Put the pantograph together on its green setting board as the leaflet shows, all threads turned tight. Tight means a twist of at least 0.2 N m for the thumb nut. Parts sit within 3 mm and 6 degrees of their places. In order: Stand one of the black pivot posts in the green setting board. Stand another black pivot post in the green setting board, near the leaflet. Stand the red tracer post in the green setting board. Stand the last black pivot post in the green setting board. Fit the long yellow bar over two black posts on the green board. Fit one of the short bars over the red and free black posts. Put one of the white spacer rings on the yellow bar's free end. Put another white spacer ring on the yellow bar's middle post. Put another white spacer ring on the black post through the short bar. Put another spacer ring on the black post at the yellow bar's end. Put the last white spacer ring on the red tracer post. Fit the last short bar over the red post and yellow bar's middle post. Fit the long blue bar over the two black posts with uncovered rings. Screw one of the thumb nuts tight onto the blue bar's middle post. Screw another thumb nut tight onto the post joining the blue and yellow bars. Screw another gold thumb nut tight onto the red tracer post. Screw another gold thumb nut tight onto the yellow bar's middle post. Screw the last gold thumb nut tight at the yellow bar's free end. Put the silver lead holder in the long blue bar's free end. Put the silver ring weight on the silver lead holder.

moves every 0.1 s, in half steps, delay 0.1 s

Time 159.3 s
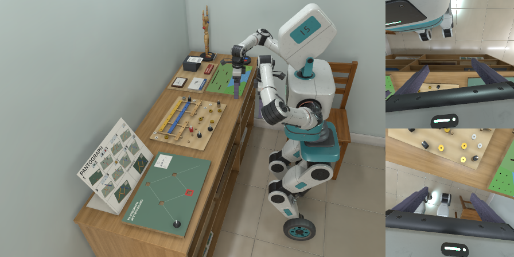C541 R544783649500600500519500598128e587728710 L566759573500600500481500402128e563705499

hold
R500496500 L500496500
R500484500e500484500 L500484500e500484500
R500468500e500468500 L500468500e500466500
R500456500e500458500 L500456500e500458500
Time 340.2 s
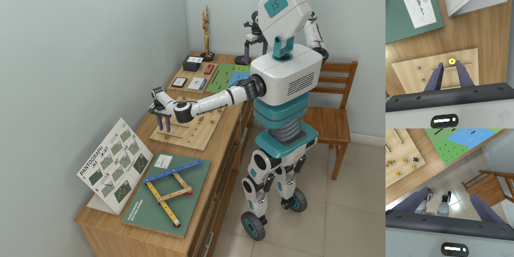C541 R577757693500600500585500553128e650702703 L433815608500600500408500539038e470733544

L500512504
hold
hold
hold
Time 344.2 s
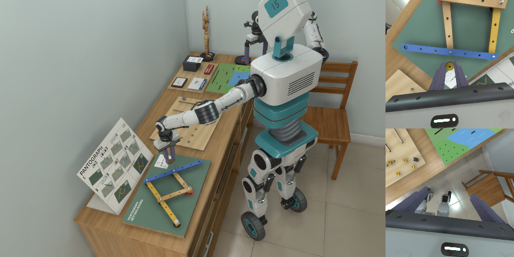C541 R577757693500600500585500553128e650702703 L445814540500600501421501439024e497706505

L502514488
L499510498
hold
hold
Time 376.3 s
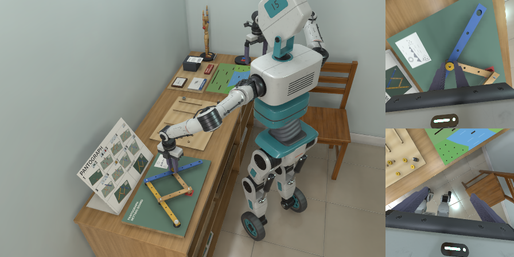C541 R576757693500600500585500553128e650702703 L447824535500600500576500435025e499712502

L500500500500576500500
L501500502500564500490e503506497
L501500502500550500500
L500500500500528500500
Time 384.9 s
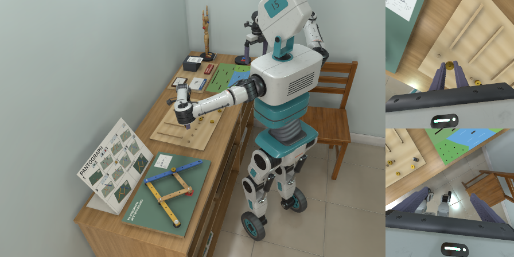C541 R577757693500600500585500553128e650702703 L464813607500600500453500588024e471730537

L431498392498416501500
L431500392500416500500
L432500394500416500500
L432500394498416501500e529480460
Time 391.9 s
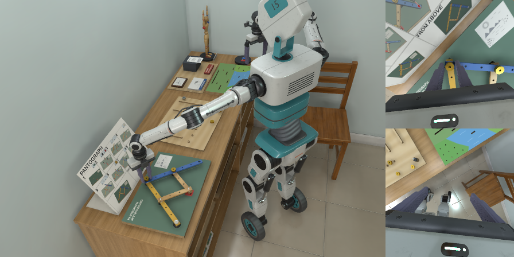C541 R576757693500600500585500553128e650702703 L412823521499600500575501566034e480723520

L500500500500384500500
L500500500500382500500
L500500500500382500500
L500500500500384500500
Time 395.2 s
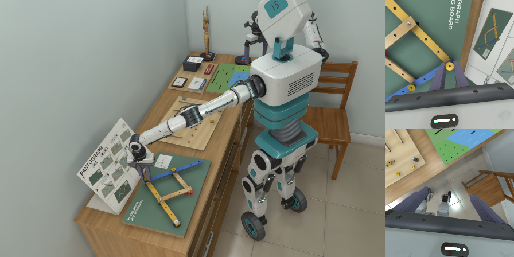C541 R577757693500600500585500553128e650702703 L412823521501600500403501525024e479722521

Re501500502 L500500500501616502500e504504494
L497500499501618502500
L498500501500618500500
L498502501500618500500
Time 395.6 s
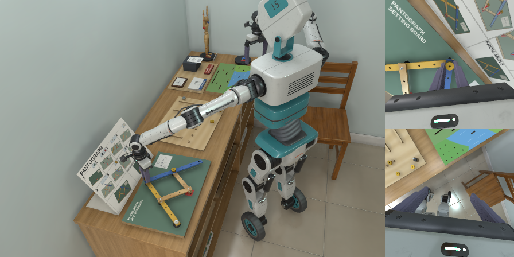C541 R577757693500600500585500553128e650702703 L412823521500600500449500586024e480722520

L498502501501618502500
L498502501501616502500
L498500501501616502500
L498500501500618500500
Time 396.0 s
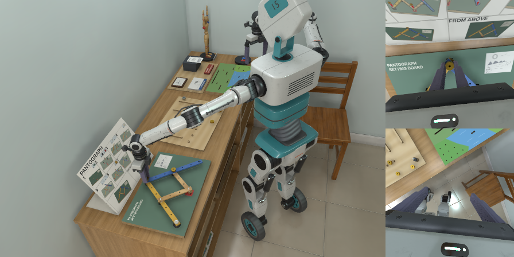C541 R577757693500600500585500553128e650702703 L412823521500600500536500593024e480722520

L498502501500618500500
L498502501500616500500
L498502501502616499500e503506497
Re504494498 L499502503502618499500
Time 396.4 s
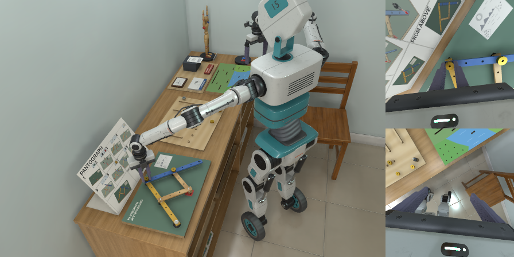C541 R577757693500600500585500553128e650703703 L412823521500600500598500519024e480723520

L499502503500618500500
L501502502501612502510
Re500500500 L501502502500592500500e503506497
L500500500500558500500
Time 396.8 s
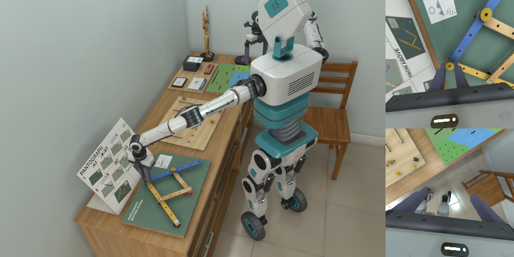C541 R577757693500600500585500553128e650702703 L412823521500600500585500448024e480722520

L500500500502486499500
L501500497500416500500
L500500500500388500500
L500500500500384500500
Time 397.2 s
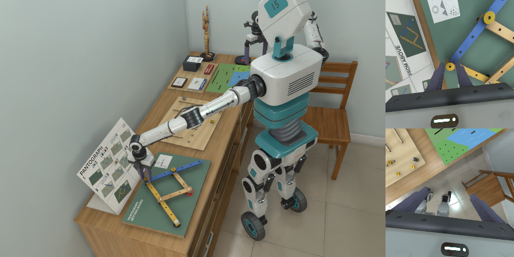C541 R577757693500600500585500553128e650702703 L412823521500600500598500482034e480723520

L500500500500382500500
L500500500500382500500
L500500500500384500500
L500500500500384500500
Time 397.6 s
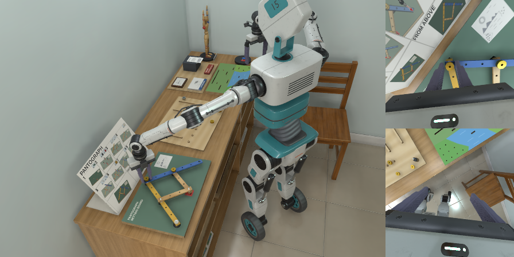C541 R577757693500600500585500553128e650702703 L412823521500600500582500557034e480722520

L500500500500382500500
L500500500500382500500
L500500500500384500500e500504496
L500500500500384500500
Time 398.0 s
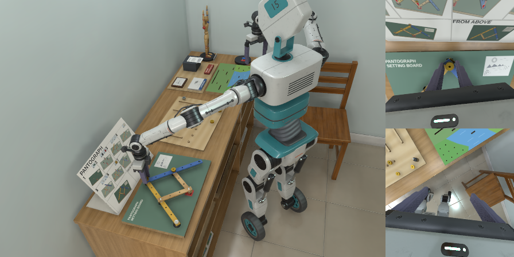C541 R577757693500600500585500553128e650702703 L412823521500600500507500600034e480722521

L499500498500384500500
L499500498500382500500
L500500500500382500500
L500500500498384501500
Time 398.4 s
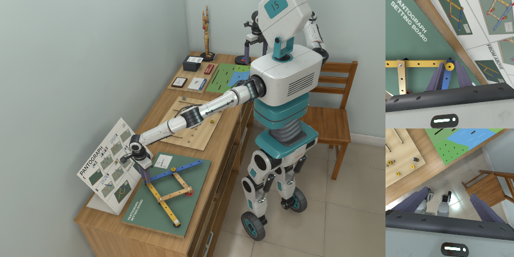C541 R576757693500600500585500553128e650702703 L412823521500600500419500559034e480722521

L500500500500384500500
L500500500500384500500
L501500502499382498500
L503500501499382498500
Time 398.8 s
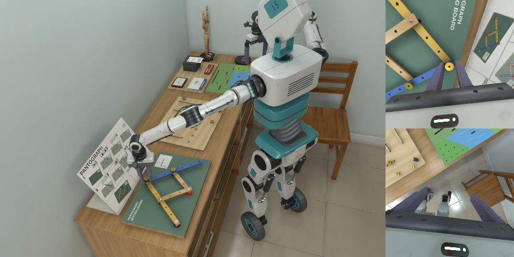C541 R577757693500600500585500553128e650702703 L412823521500600499401500485034e480722521

L500500500500384500500
L500500500500388500486
L500500500500408500500
L500500500500434500500
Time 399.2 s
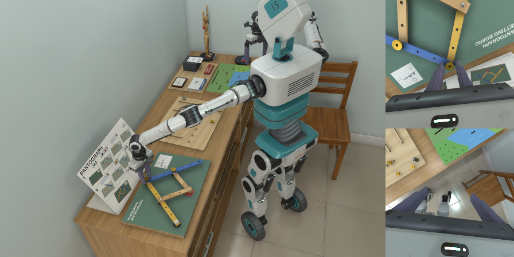C541 R577757693500600500585500553128e650702703 L412823521501600500447500415034e479722521

L500500500500464500500
hold
hold
L500500500500502500492
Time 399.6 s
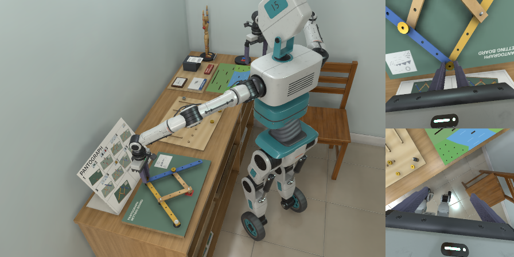C541 R577757693500600500585500553128e650702703 L412823521501600500468500405025e479722521

hold
hold
L500500500500550500500
L500500500500600500500
L500500500500614500500
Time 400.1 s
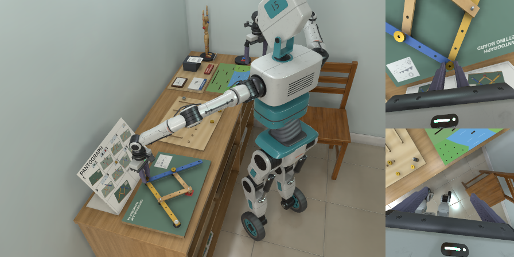C541 R577757693500600500585500553128e650702703 L412823521501600500444500417025e479722522

L500500500500616500500
L500500500500618500500
L500500500500618500500
L500500500500616500500
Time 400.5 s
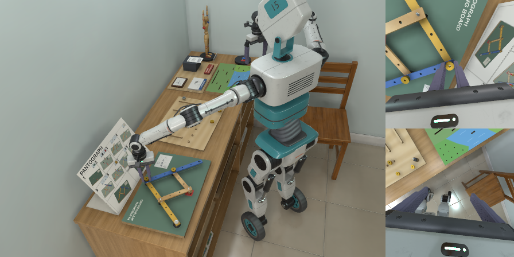C541 R577757693500600500585500553128e650702703 L412823521501600499400501503025e479722521

L500500500500616500500
L500500500500618500500
L500500500500618500500
L498502501502616499500
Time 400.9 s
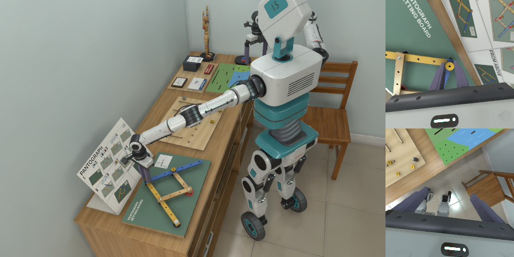C541 R577757693500600500585500553128e650702703 L412823521500600499432501573025e479721521

L498502501502616499500
L498502501501618502500
L498502501501618502500
L500502500500616500500e502504495
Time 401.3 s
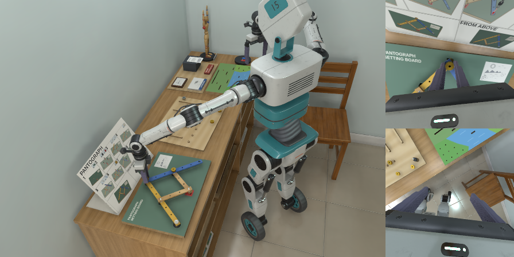C541 R577757693500600500585500553128e650702703 L412823521500600499515501599025e479721521

L500502500500616500500
L500502500502618499500
L500502500502618499500
L500502500500616500500
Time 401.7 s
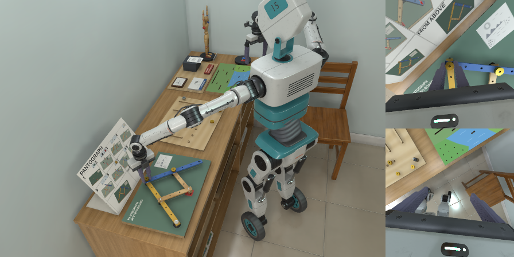C541 R577757693500600500585500553128e650702703 L412823521500600501586500550025e480722521

L500502500498616501500
L500502500500618500500
L498502501500614500510
L498502501500592500508
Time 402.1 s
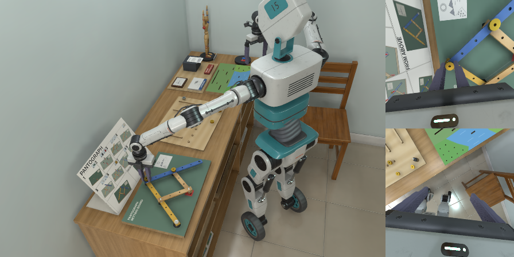C541 R577757693500600500585500553128e650702703 L412823521500600501593500464025e480722521

L500502500500558500500
L500500500500486500500
L500498500500418500500
L500500500500388500500
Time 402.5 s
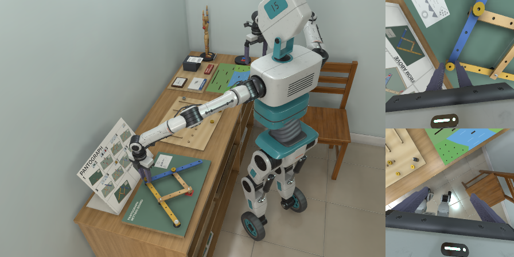C541 R576757693500600500585500553128e650702703 L412823521500600501587500450033e479722521

L500500500500382500500
Re501500502 L500500500500382500500e503504497
L499500498500382500500
L498500501500384500500
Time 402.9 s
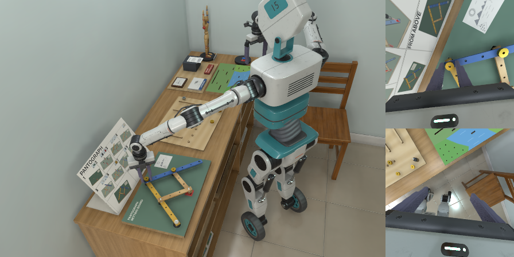C541 R577757693500600500585500553128e650702703 L412823521499600501588500547033e480722520

L501500497499384498500
L501500502500382500500
L500500500498382501500
L500500500500384500500
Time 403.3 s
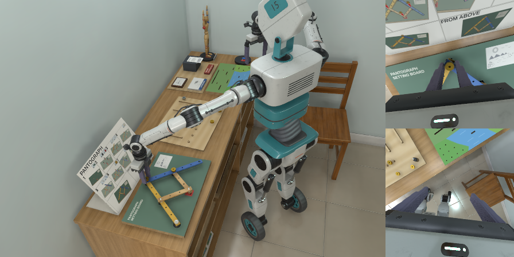C541 R577757693500600500585500553128e650702703 L412823521500600500529500596033e480722521

L500500500500384500500
L500500500500382500500
L500500500500382500500
L500500500500384500500
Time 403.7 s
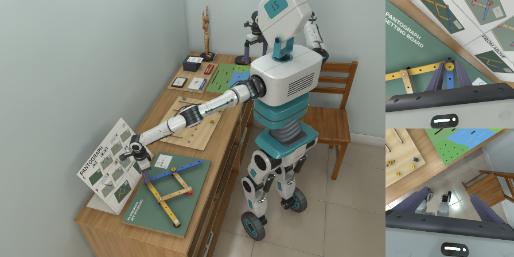C541 R577757693500600500585500553128e650702703 L412823521500600500443500582033e479721521

L500500500500384500500
L500500500500384500500
L500500500500384500500
L500500500500382500500
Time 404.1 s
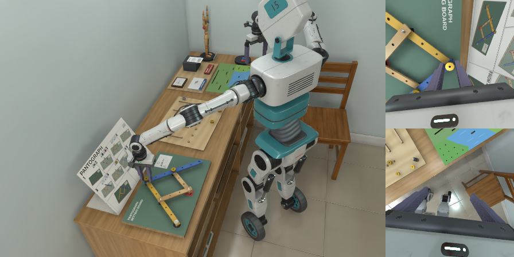C541 R577757693500600500585500553128e650702703 L412823521500600500400500507033e479721522

L500500500499382498500e499506498
L500500500499384498500
L501500502500388500486
L500500500500408500500
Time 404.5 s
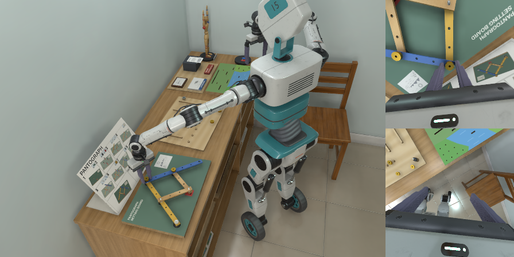C541 R577757693500600500585500553128e650702703 L412823521501600500432500427033e479722522

L500500500500434500500
L500500500500464500500
hold
hold
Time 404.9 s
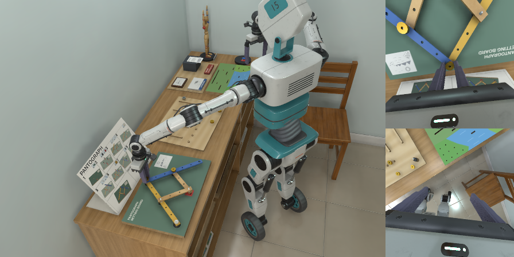C541 R576757693500600500585500553128e650702703 L412823521500600500468500405025e479722522

L500500500500500500492
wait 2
L502500499500550500500
L502500499500600500500
L502500499500616500500
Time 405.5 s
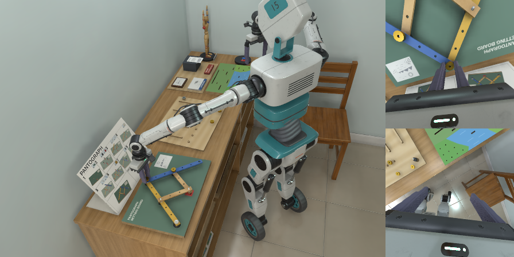C541 R576757693500600500585500553128e650702703 L412823521500600500444500417025e479721522

L500500500500618500500
L500500500499618498500
L500500500500616500500
L500500500500616500500
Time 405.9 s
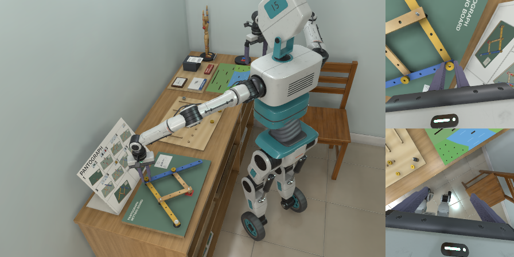C541 R576757693500600500585500553128e650702703 L412823521501600500400501492025e479722522

L500500500500618500500
L500500500500618500500
L500500500500616500500e503502492
L500500500500616500500
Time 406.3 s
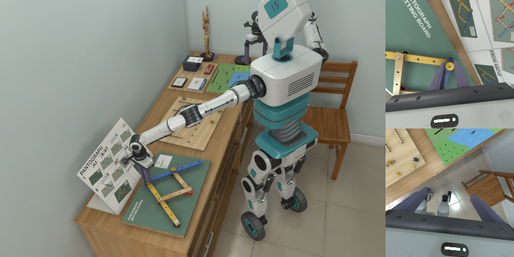C541 R577757693500600500585500553128e650702703 L412823521500600499440500580025e479722521

L500500500500618500500
L500502500500618500500
L500502500500616500500
L500502500502616499500
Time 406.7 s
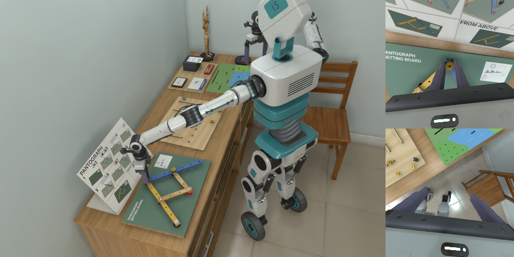C541 R577757693500600500585500553128e650702703 L413823521500600499525501597025e480722521

L500502500502618499500
L498500501500618500500
L498502501500618500500
L501502502500616500500
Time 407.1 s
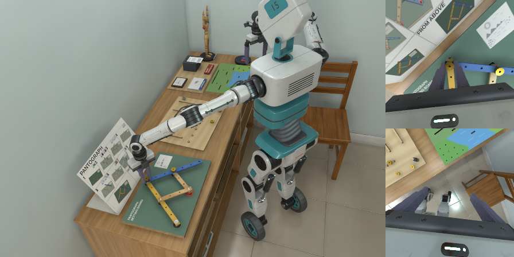C541 R577757693500600500585500553128e650702703 L412823521500600500586500550025e480722521

L501502502501616502500
L501502502502618499500
L501502502501614497510
L501502502500592500508
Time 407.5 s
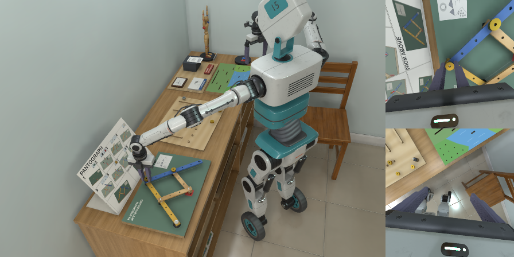C541 R577757693500600500585500553128e650702703 L412823521500600501593500464025e480722521

L501500502500558500500
L501500502500486500500
L500502500500416500500e500504496
L500502500502388499500
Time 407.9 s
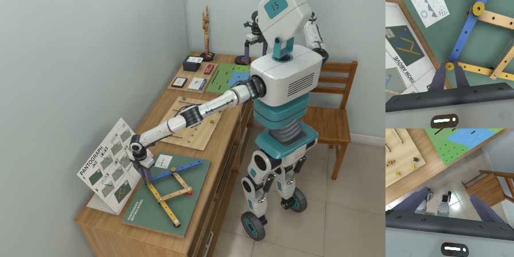C541 R577757693500600500585500553128e650702703 L412823521500600500587500450025e480722521

L500500500502382499500
L500502500500382500500
L499500498500382500500
L500498500500382500500
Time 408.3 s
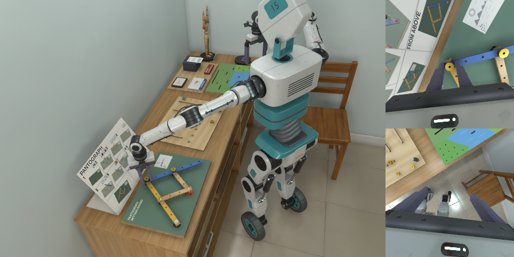C541 R576757693500600500585500553128e650703703 L413824521500600500593500537033e480722521

L500500500500384500500
L499500498498384501500
L499500498498382501500
L500500500500384500500
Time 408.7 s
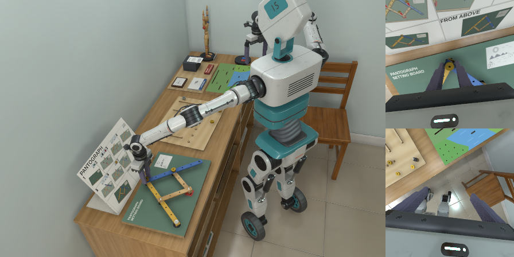C541 R576757693500600500585500553128e650703703 L413824521500600500529500596033e479722521

L500500500500384500500
L498500501500382500500e500502496
L500500500500382500500
L500500500500384500500
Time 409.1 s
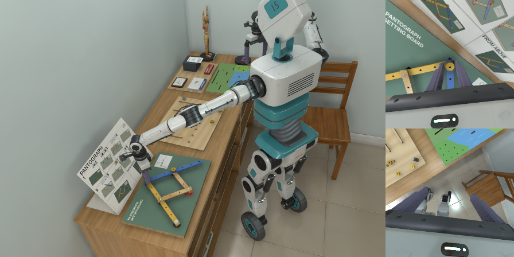C541 R576757693500600500585500553128e650702703 L412823521500600500434500575033e479722521

L502500499500384500500
L501500502500384500500
L500500500500384500500
L500500500499382498500
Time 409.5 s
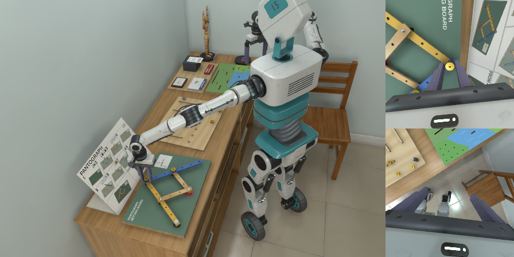C541 R577757693500600500585500553128e650702703 L413824521500600500400500507033e479721521

L498500501500382500500
L500500500500384500500
L500500500500388500486
L500500500500408500500
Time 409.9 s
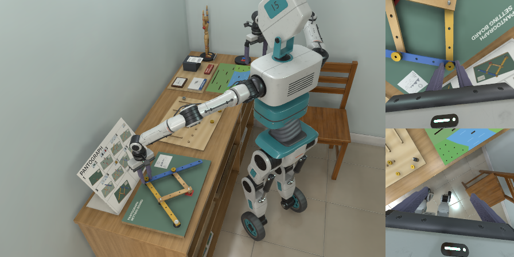C541 R577757693500600500585500553128e650702703 L412824521500600500440500420033e479721522

L500500500500434500500
L500500500500464500500
hold
hold
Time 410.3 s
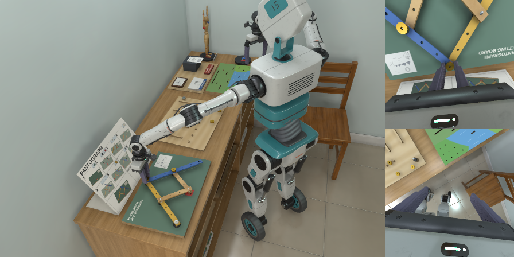C541 R577757693500600500585500553128e650702703 L412824521500600500468500405025e479721522

L500500500500500500492
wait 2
L500500500500550500500
L500500500500600500500
L500500500500616500504
L500500500500618500500
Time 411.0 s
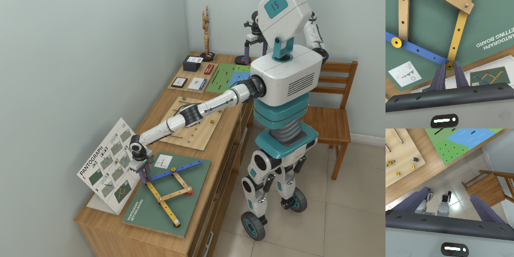C541 R576757693500600500585500553128e650702703 L412824521500600500427500431023e479721522

L500500500500618500500
L500500500500616500500
L500500500500616500500
L500500500500618500500
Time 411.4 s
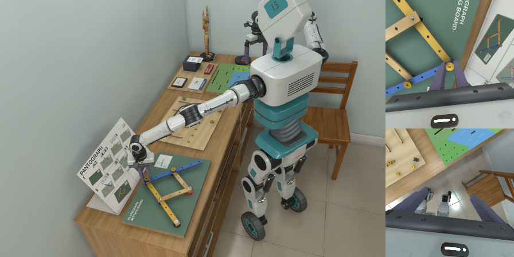C541 R577757693500600500585500553128e650702703 L412824521500600500401500514023e479721522

L500500500500618500500
L500500500500616500500
L500500500500616500500
L500500500500618500500
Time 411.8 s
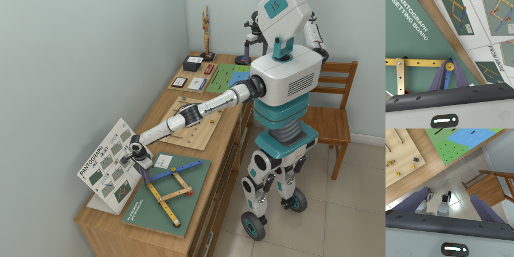C541 R577757693500600500585500553128e650702703 L412824521500600499449500586024e479721522

L500500500500618500500
L500500500500616500500
L500500500500616500500
L500500500500618500500
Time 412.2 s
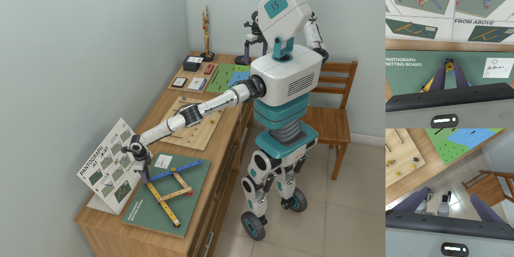C541 R577757693500600500585500553128e650702703 L412824521499600499525501597024e479721522

L500500500502618499500
L498500501502616499500
L500500500500616500500e500506496
L501500502500618500500
